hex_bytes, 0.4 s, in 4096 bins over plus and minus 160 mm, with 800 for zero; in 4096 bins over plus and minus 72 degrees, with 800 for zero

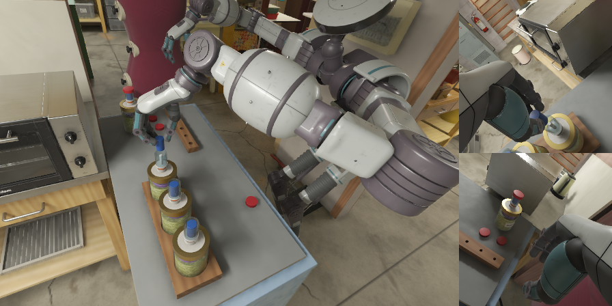R -191 416 1144, -1 100 1, -86 0 -51, 47, tips 22 24 153, 34 91 155, 9 92 155. L -142 404 523, 0 100 0, 96 0 29, 14, tips 21 -41 153, 34 -74 155, 9 -77 154. Camera 673, 7 64 76, 99 -11 0

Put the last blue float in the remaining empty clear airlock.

7FF7FF8008008008009A38008008008008008008008008008227F89478097F5800FF27F47F9801800800800800800800
